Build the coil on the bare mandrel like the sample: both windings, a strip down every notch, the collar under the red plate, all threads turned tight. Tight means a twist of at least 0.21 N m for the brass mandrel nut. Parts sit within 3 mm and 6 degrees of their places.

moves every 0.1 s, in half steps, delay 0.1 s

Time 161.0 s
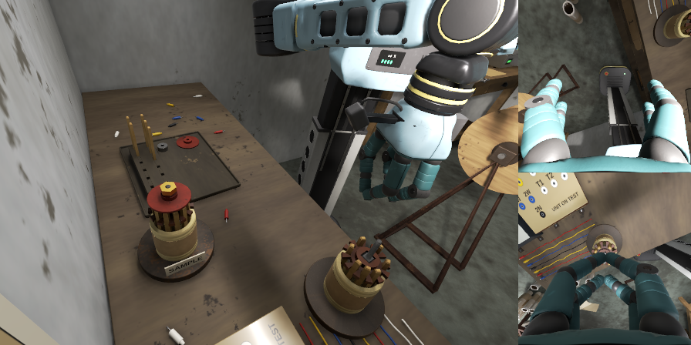C539 R553560317500600500492500600000t519495631i519508630m481506630r481492630e514522380 L649534361500600500400500492112t519566631i519434631m481434631r481566631e709497406

hold
hold
hold
R497500503
hold
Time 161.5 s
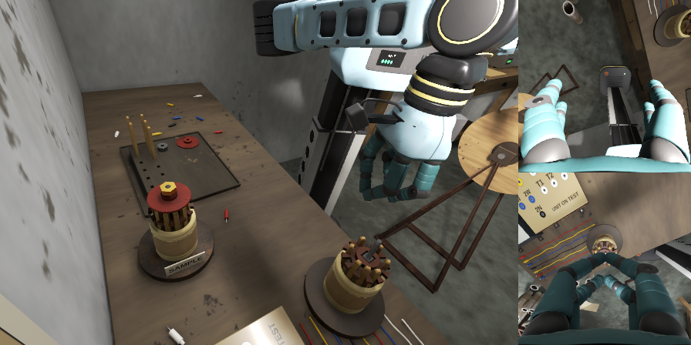C539 R553560317500600500492500600000t519495631i519508630m481506630r481492630e513522380 L649534361500600500400500492112t519566631i519434631m481434631r481566631e709497406

hold
R499498504
hold
hold
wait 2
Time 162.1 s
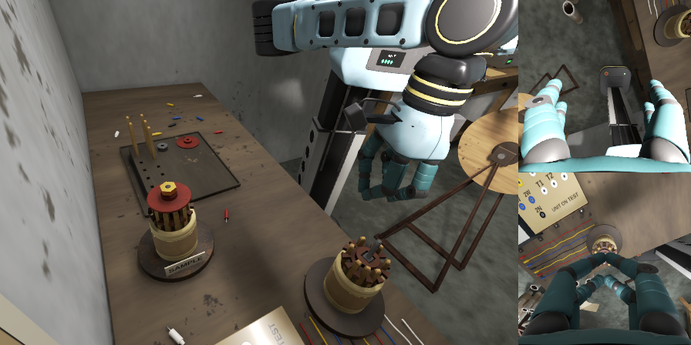C539 R553560317500600500492500600000t519495631i519508630m481506630r481492630e513522381 L649534361500600500400500492112t519566631i519434631m481434631r481566631e709497406

hold
R482506518500498500500t500501499i500498499m500499499r500501499
R460512534500496500500t500495500i500503500m500504500r500497500
R430520556500492500500t500489501i500508501m500509501r500493501
R410524570500490500500t500488501i500510501m500510501r500491502
R398528581500488500500i500507501
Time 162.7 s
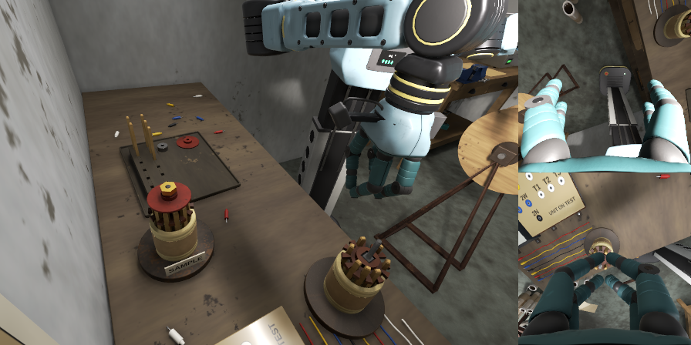C539 R548562321500600500490500599004t519490631i519511630m481509630r481490630e507523384 L650535361500600500400500492112t519566631i519434631m481434631r481566631e709497406

R391532586500488500500
R390532588502488501500
R390532588502488501500
R390532590503488500500t500501500i500499500
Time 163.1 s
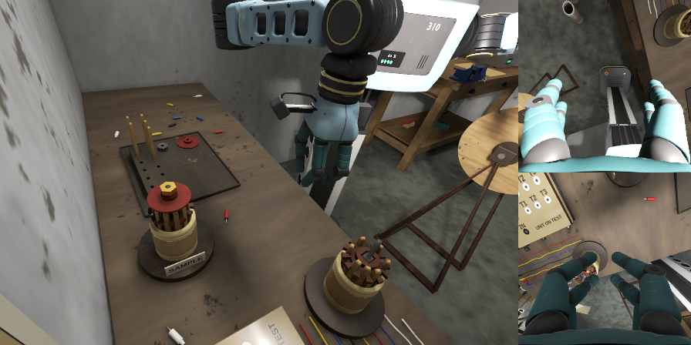C539 R530567334500600499484501599019t519482631i519517631m481516631r481483631e491526399 L649534361500600500400500492112t519566631i519434631m481434631r481566631e709497406

R390532590503486500500
R390532590502486501500
R389532589502488501500
R390532588502488501500e473488614
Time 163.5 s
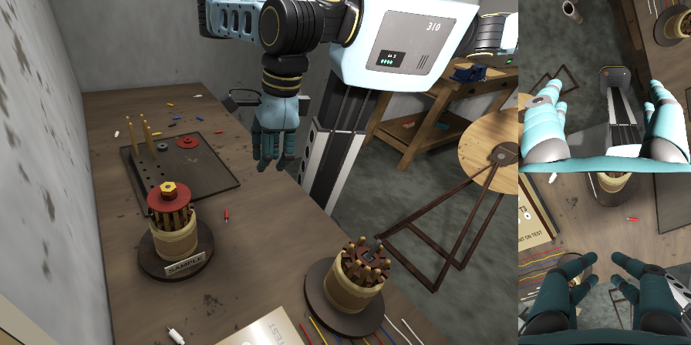C539 R512572348500600499476501597018t519483631i519517631m481517631r481483631e481525418 L649534361500600500400500492112t519566631i519434631m481434631r481566631e709497406

R390532588500488500500e481486611
R392532589500488500500i500501500e491486606
R392532589500488500500e498486601
R392532589502488501500
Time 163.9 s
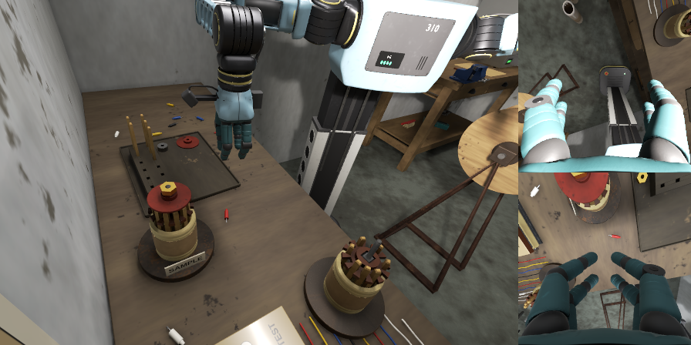C539 R494578362500600499470501595017t519483631i519517631m481517631r481483631e477523437 L649534361500600500400500492112t519566631i519434631m481434631r481566631e709498406

R392532589502486501500
R392532589502486501500
R392532589502488501500
R392532589502488501500
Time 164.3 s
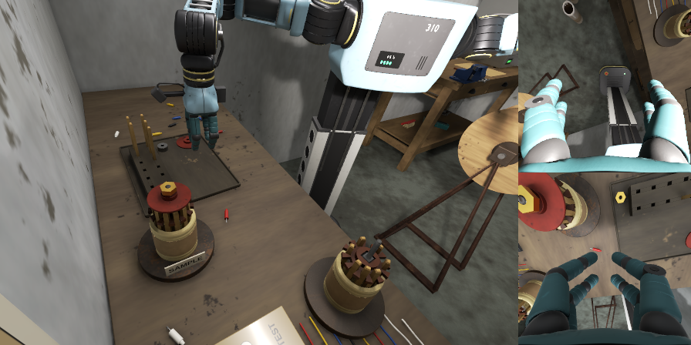C539 R476584376501600500463500593018t519483631i519517631m481517631r481483631e478520452 L649534361500600500400500492112t519566631i519434631m481434631r481566631e709498406

R392530589499488502500e514494549
R392532589499488502500e513496543
R392532589500488503500e509504532
R390532588500488503500
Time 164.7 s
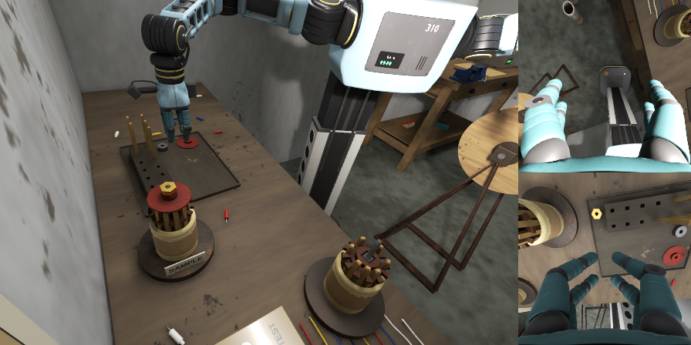C539 R458589390501600500456501590018t519483631i519517631m481517631r481483631e481519461 L649534361500600500400500492112t519566631i519434631m481434631r481566631e709498406

R392532589502486501500
R396530584500488503500
R401528581500488503500
R417524569500490503500
